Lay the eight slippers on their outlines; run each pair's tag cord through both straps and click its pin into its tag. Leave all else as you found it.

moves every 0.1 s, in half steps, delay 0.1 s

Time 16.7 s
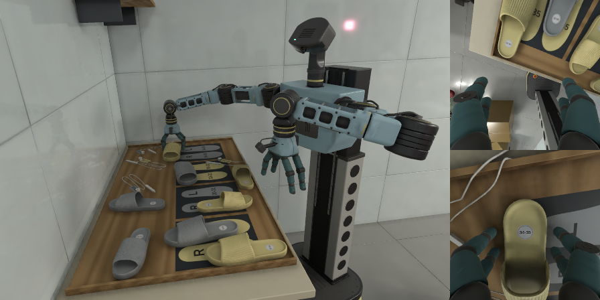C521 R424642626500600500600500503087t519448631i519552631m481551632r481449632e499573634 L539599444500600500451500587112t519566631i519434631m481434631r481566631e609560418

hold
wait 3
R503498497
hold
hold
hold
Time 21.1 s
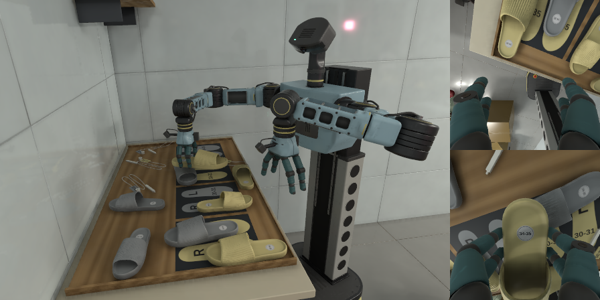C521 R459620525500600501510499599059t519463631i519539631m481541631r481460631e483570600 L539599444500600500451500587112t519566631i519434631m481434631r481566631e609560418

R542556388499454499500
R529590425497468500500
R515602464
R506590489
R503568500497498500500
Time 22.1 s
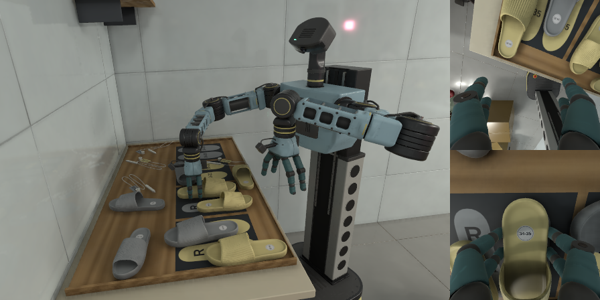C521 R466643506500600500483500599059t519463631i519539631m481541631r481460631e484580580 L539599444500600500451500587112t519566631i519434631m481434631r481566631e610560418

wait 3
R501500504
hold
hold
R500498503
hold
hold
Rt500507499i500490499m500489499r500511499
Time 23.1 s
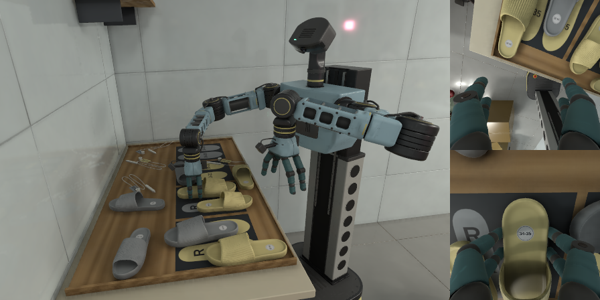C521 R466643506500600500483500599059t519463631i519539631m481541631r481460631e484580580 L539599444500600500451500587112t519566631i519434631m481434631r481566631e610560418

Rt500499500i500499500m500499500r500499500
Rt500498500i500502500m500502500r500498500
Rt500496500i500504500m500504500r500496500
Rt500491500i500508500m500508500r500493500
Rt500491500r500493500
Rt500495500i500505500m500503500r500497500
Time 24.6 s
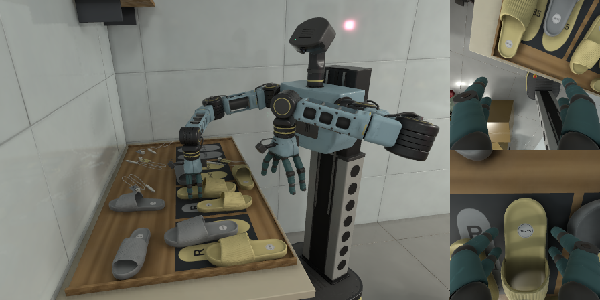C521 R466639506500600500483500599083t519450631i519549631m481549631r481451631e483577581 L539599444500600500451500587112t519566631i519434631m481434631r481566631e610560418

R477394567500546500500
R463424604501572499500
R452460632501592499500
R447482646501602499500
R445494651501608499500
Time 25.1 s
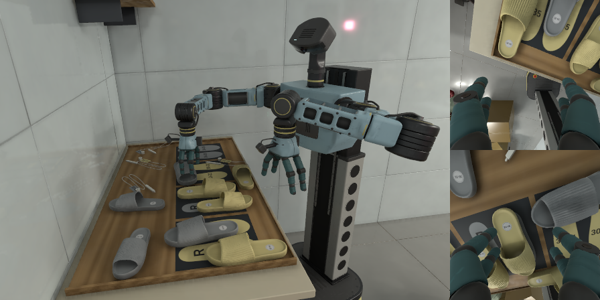C521 R460621520500600499519501598085t519449631i519551631m481550631r481450631e482570594 L539599444500600500451500587112t519566631i519434631m481434631r481566631e610561418

R445498651501608499500
R447500646503604500500
R451500636503598500500
R460500612503580500500
R471500584501560499500
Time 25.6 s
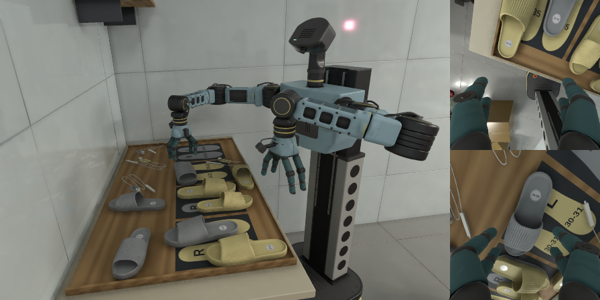C521 R449620551500600499581500559086t519449631i519551631m481550631r481450631e488570617 L539599444500600500451500587112t519566631i519434631m481434631r481566631e610561418

R484500548500534500500
R495498523501516501500
hold
hold
hold
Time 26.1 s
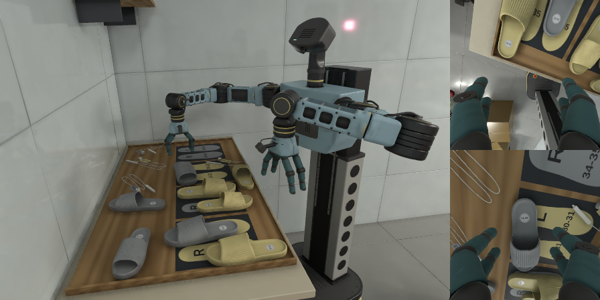C521 R445620562500600500594500535086t519449631i519551631m481550631r481450631e491570623 L539599444500600500451500587112t519566631i519434631m481434631r481566631e609561418

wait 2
R501500499
R503500497
hold
R503498500
hold
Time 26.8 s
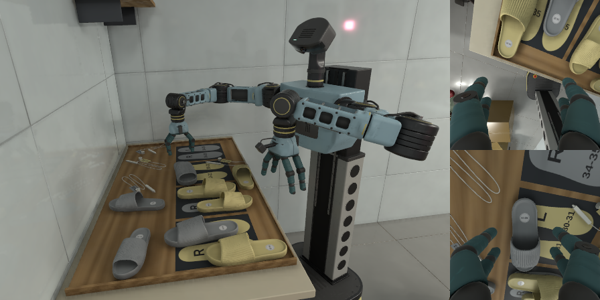C521 R445620561500600500594500535086t519449631i519551631m481550631r481450631e491570622 L539599444500600500451500587112t519566631i519434631m481434631r481566631e609561418

hold
R501518501
R501540501
R501568501
R501584501
R503586503e500518497
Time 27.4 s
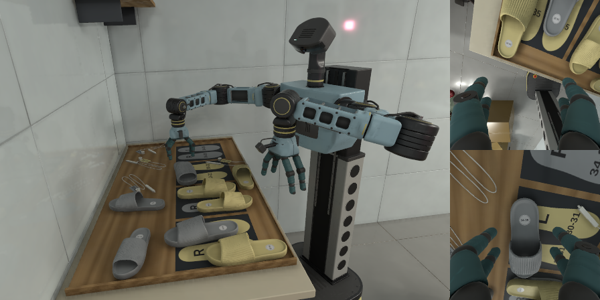C521 R445626561500600500594500535086t519449631i519551631m481550631r481450631e491572622 L539599444500600500451500587112t519566631i519434631m481434631r481566631e609561418

R504578501
R503560503
R501544501
R501526501
hold
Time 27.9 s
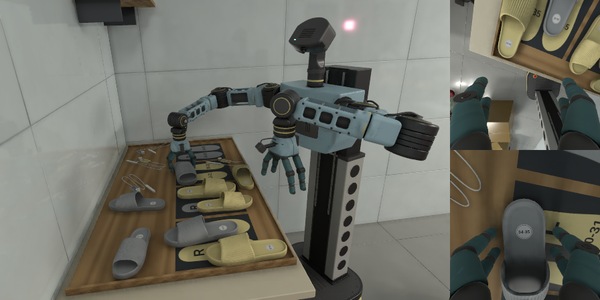C521 R445641561500600500594500535086t519449631i519551631m481550631r481449631e491575622 L539599444500600500451500587112t519566631i519434631m481434631r481566631e609560418

R503502500
hold
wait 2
Rt500512500i500489500m500489500r500511500
hold
Rt500512500i500489500m500489500r500511500
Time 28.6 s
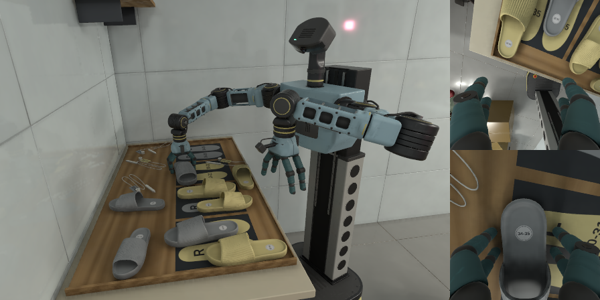C521 R445643561500600500594500535082t519451631i519549631m481549631r481451631e491576622 L539599444500600500451500587112t519566631i519434631m481434631r481566631e609560418

Rt500512500i500489500m500489500r500511500
Rt500501500i500489500m500501500r500499500
Rt500502500i500498500m500497500r500503500
Rt500507499i500490499m500488499r500511499
Rt500514498i500483497m500480497r500521497
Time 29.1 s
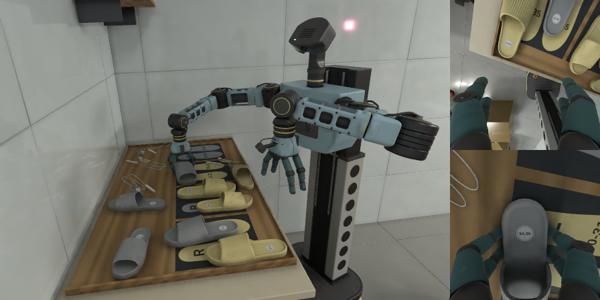C521 R445643561500600500594500535062t519461631i519539632m481542631r481458631e491576622 L539599444500600500451500587112t519566631i519434631m481434631r481566631e609560418

Rt500515498i500479497m500477497r500523497
hold
Rr500521497
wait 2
R501474501
R501444501
R499406510500494500500
R495384526499484499500
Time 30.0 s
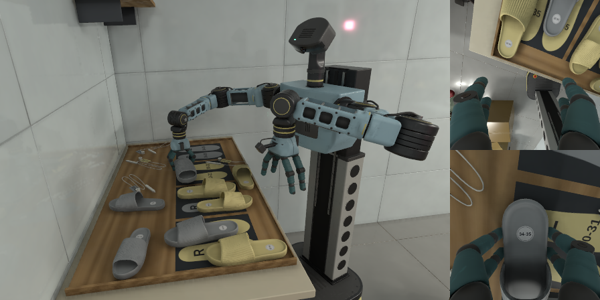C521 R445638561500600500594500535059t519463631i519538631m481541631r481460631e491575622 L539599444500600500451500587112t519566631i519434631m481434631r481566631e609560418

R484394562499458499500
R474422601500434500500
R471456633500414500500
R474480647500406500500
R485492656500406500500
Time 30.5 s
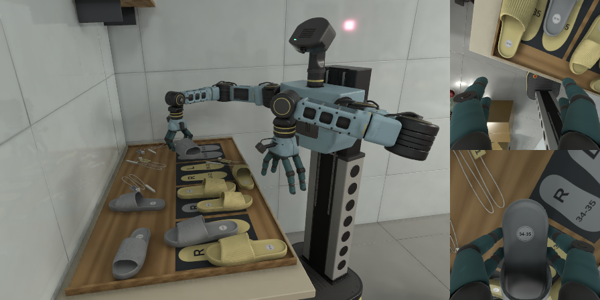C521 R440621579500600499573500568059t519463631i519538631m481541631r481460631e496570630 L539599444500600500451500587112t519566631i519434631m481434631r481566631e609560418

R498498657500408500500
R513498658501412501500
R525500655501416501500
R533508652501420501500
R533524644501426499500
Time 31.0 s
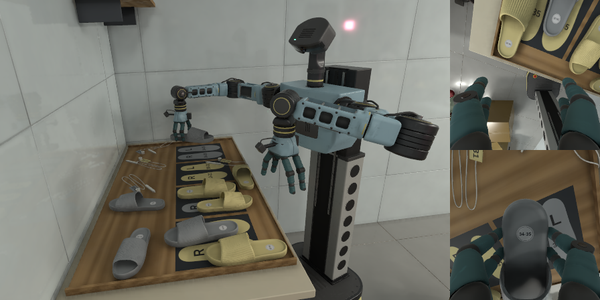C521 R441621611500600499517501599059t519463631i519538631m481541631r481460631e509568644 L539599444500600500451500587112t519566631i519434631m481434631r481566631e609560418

R528558611501442499500
R519590572501462499500
R510598535
R506584514501492501500
R503560503
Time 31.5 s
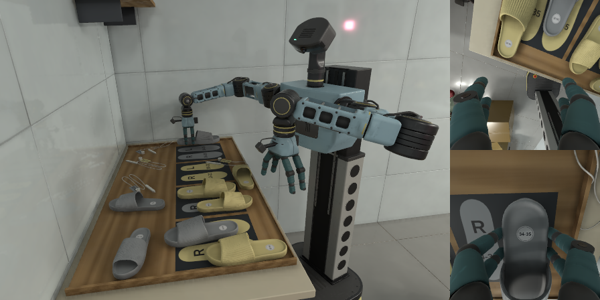C521 R445635630501600500484501599059t519463631i519538631m481541631r481460631e518567649 L539599444500600500451500587112t519566631i519434631m481434631r481566631e609560418

R503542500
R503524500
R503510500
hold
hold
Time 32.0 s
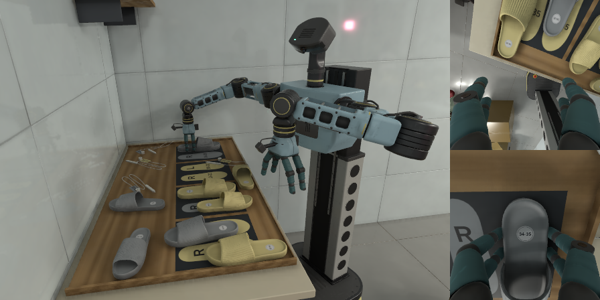C521 R445643630500600500483500599059t519463631i519538631m481541631r481460631e517568649 L539599444500600500451500587112t519566631i519434631m481434631r481566631e609560418

hold
Rt500507499i500490499m500489499r500511499
Rt500499500i500501500m500499500r500501500
Rt500498500i500502500m500502500r500498500
Rt500496500i500504500m500504500r500496500
Rt500491500i500507500m500508500r500492500
Ri500507500
Rt500495500i500505500m500502500r500497500
hold
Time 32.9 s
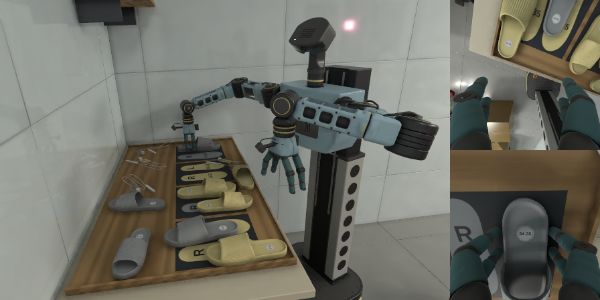C521 R445643630500600500484500599075t519454631i519545631m481548631r481453631e517568649 L539599444500600500451500587112t519566631i519434631m481434631r481566631e609560418

hold
hold
R501470499 L501500501
R503438497 L503500503
R507398484e511498508 L503500503
R512378464e507498507
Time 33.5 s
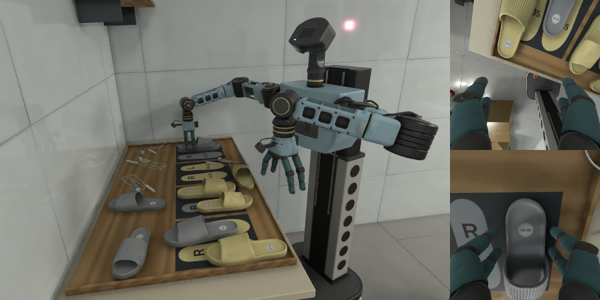C521 R445639630500600500483500599078t519453631i519547631m481548631r481453631e518567649 L539599445500600500451500587112t519566631i519434631m481434631r481566631e609560418

R523394422e497500500
R532428384e483500492
R541464352500498497500
R543486338
R546494333499496499500
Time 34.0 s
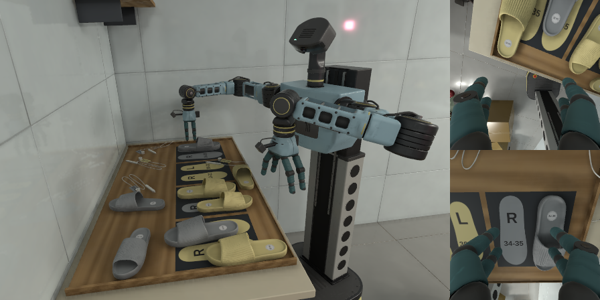C521 R450620610500600500483500599078t519453631i519547631m481548631r481453631e517567649 L539599445500600500451500587112t519566631i519434631m481434631r481566631e609560418

R547498334
R547500334
R549500332e421506432
R547500331499498499500e418506420
R547500331e418504406
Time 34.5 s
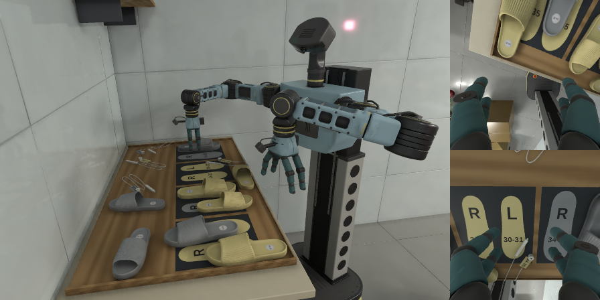C521 R459620576500600501482499598078t519453631i519547631m481548631r481453631e504569640 L539599445500600500451500587112t519566631i519434631m481434631r481566631e609560418

R547500334e421504392
R547500334497498500500
R547500334497496500500
R549500332
R549500332
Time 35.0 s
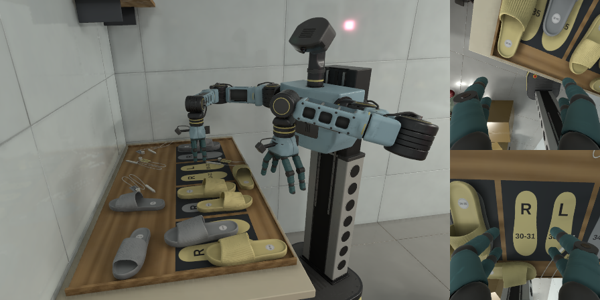C521 R468620541500600501480499598078t519453631i519547631m481548631r481453631e488570618 L539599445500600500451500587112t519566631i519434631m481434631r481566631e609560418

R549500332
R547500334499498501500
R547500334
R546500338
R545500345497498500500
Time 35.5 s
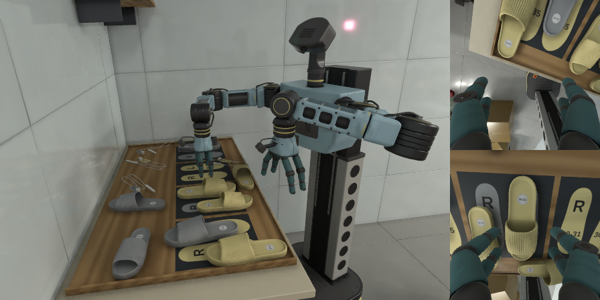C521 R477620506500600501479499598078t519453631i519547631m481548631r481453631e482570585 L539599444500600500451500587112t519566631i519434631m481434631r481566631e609560418

R538498372
R528498405
R518500445
hold
hold
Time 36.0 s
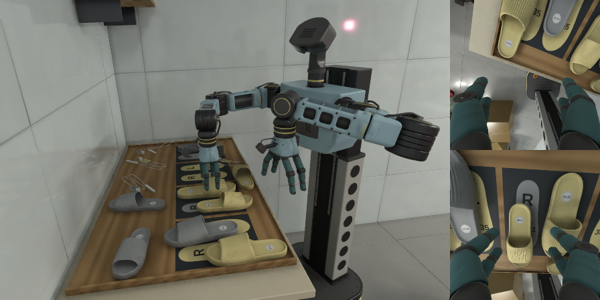C521 R483620484501600501478499597078t519453631i519547631m481548631r481453631e488570561 L539599444500600500451500587112t519566631i519434631m481434631r481566631e609560418

hold
hold
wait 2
R500498503500498500500 L501498504
R499498504 L500498506
hold
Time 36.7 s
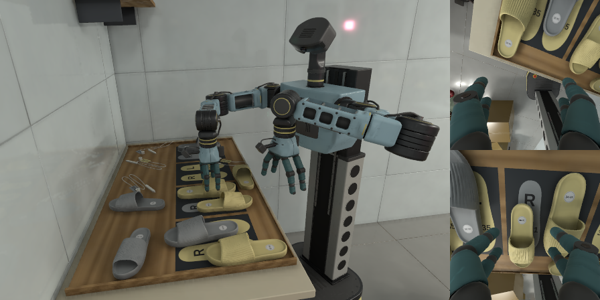C521 R483620483500600500478500597078t519453631i519547631m481548631r481453631e489570560 L539599444500600500451500587112t519566631i519434631m481434631r481566631e609560418

hold
hold
B500501500
B503508500
B507520500
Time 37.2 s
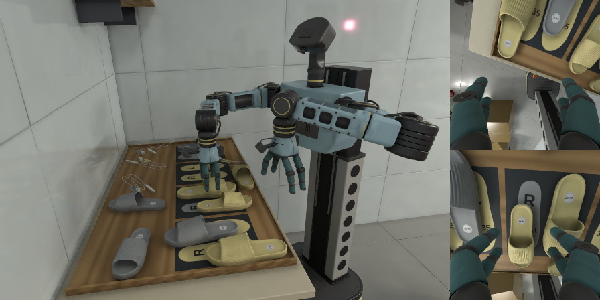C521 R483620484500600500477500597078t519453631i519547631m481548631r481453631e489570560 L539599445500600500451500587112t519566631i519434631m481434631r481566631e609560418

B512534500
B516545500
B518552500
B518553500
B517550500
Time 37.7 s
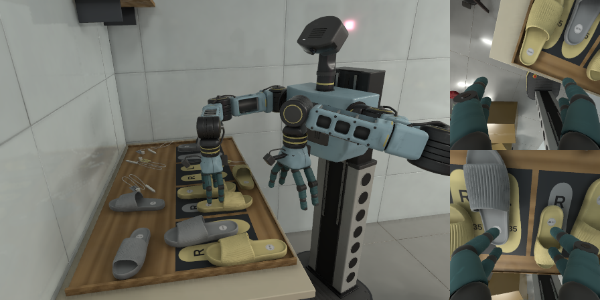C521 R487620461500600500477500597078t519453631i519547631m481548631r481453631e492570540 L543600422500600500451500587112t519566631i519434631m481434631r481566631e613560399

B515542500
B511530500
B505515500
hold
hold
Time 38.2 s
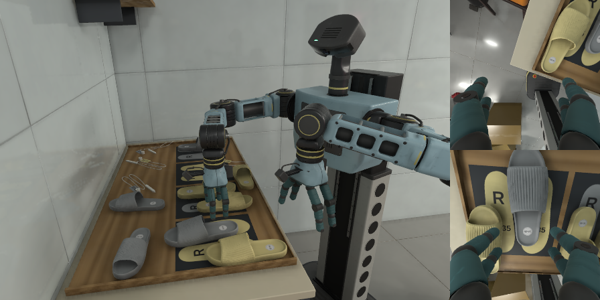C521 R490620443500600501477499597078t519453631i519547631m481548631r481453631e496570521 L547600404500600501451500587112t519566631i519434631m481434631r481566631e616560379

R502498507
hold
hold
hold
hold
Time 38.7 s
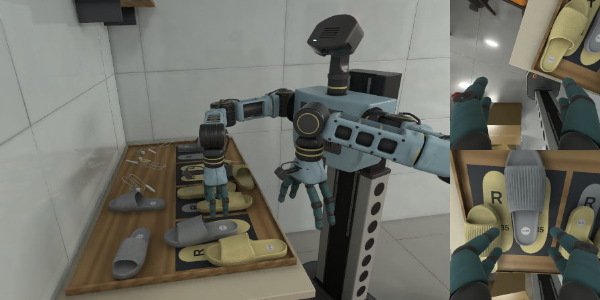C521 R490620444500600500477500597078t519453631i519547631m481548631r481453631e496570521 L547600405500600500451500587112t519566631i519434631m481434631r481566631e616560379

hold
hold
hold
Rt500499500i500501500m500501500r500499500
R501500504t500496500i500504500m500503500r500496500
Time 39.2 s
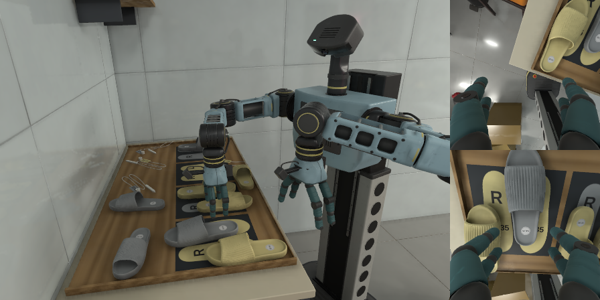C521 R490620444500600500477500597078t519453631i519547631m481548631r481453631e496570521 L547599405500600500451500587112t519566631i519434631m481434631r481566631e616560379

R500500506
Rm500503500
hold
hold
R499518504499500501500
R496538504
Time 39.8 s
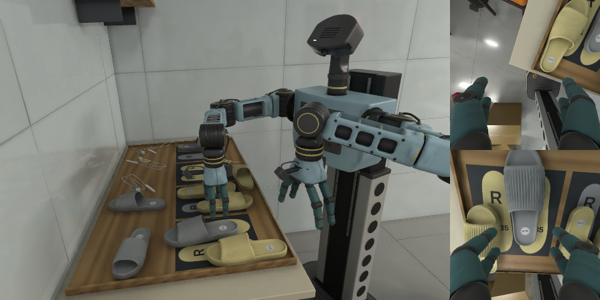C521 R490620445500600500477500597085t519449631i519551631m481551631r481449631e496570521 L547599405500600500451500587112t519566631i519434631m481434631r481566631e616560379

R494566506
R494584506
R497588506
R501580504
R501560501
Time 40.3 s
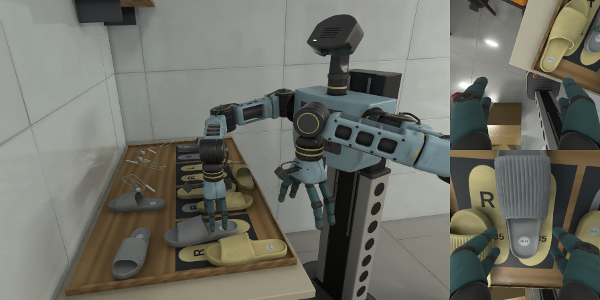C521 R489634445500600500477500597085t519449631i519551631m481551631r481449631e496576522 L546599405500600500451500587112t519566631i519434631m481434631r481566631e616560379

R503544503
R500526503
hold
hold
hold
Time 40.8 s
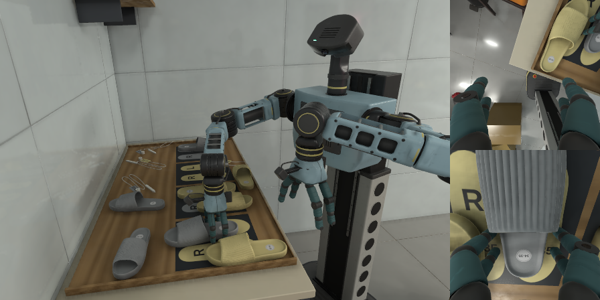C521 R489643445500600500477500597085t519449631i519551631m481551631r481449631e497580521 L547599405500600500451500587112t519566631i519434631m481434631r481566631e616560379

hold
Rt500513500i500489500m500488500r500512500
hold
Rt500512500i500489500m500488500r500511500
Rt500498500i500489500m500489500r500511500
Ri500502500m500501500r500512500
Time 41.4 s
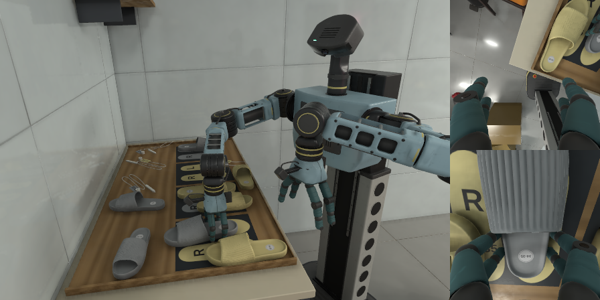C521 R489643445500600500477500597067t519459631i519543631m481541631r481460631e497580521 L547599405500600500451500587112t519566631i519434631m481434631r481566631e616560379

Rt500501500i500501500m500499500r500501500
Rt500509500i500493499m500492499r500508499
Rt500514499i500482498m500482498r500515497
Rt500515498i500477497m500477496r500521496
hold
Rm500478497
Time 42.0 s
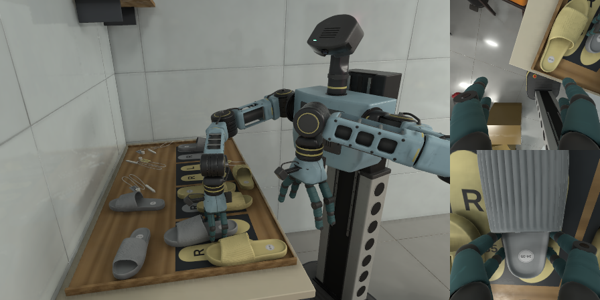C521 R489643445500600500477500597065t519461631i519542631m481539631r481464631e497580521 L547599405500600500451500587112t519566631i519434631m481434631r481566631e616560379

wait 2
R501470501
R501438504
R497398517500508500500
R492378537500520500500
R481394579500544500500
R470426619500566500500
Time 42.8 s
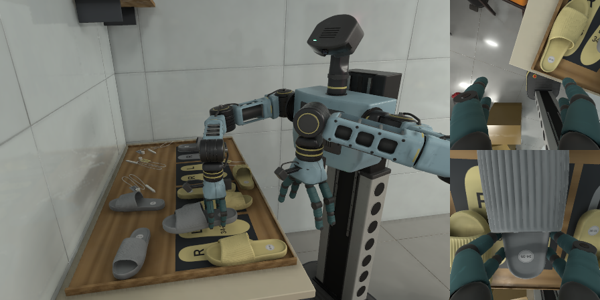C521 R489630447500600500481500598065t519461631i519542631m481539631r481464631e495574524 L547599405500600500451500587112t519566631i519434631m481434631r481566631e616560379

R462462650500584500500
R461484663501592499500
R461496669501594499500
R461500669503594497500
R461500669501596499500
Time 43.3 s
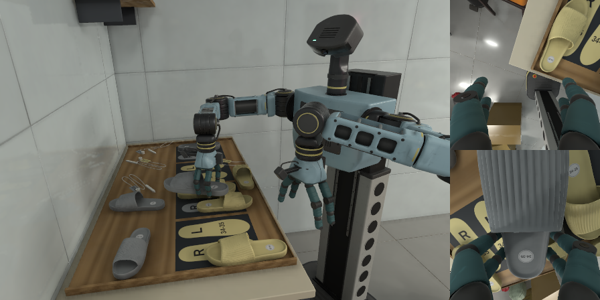C521 R482620475499600499536502593065t519461631i519542631m481539631r481464631e490571552 L546599406500600500451500587112t519566631i519434631m481434631r481566631e616560379

R460500667501596499500
R461500669501596499500
R461500669503596497500
R461500669503596497500
R460500667503598500500
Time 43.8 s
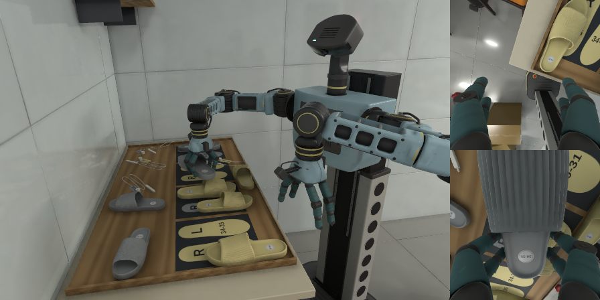C521 R473620510499600499587501549065t519461631i519542631m481539631r481464631e498571583 L546599406500600500451500587112t519566631i519434631m481434631r481566631e616560379

R460500667503598500500
R460500667503598500500
R461500669501596499500
R461500669501596499500
R461498669503596500500
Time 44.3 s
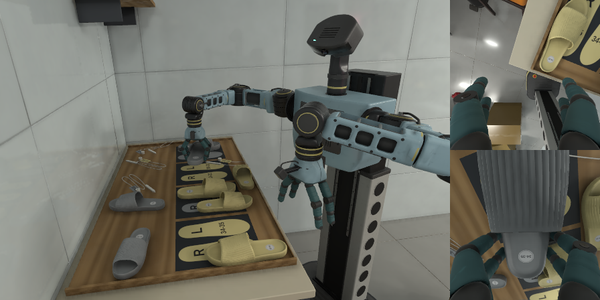C521 R464620544500600499598500482065t519461631i519542631m481539631r481464631e514569603 L546599406500600500451500587112t519566631i519434631m481434631r481566631e616560379

R463498667503596500500
R463498667503596500500
R461500666503596500500e530496518
R461504666503596500500e517500511
R464514660503592500500e504504504
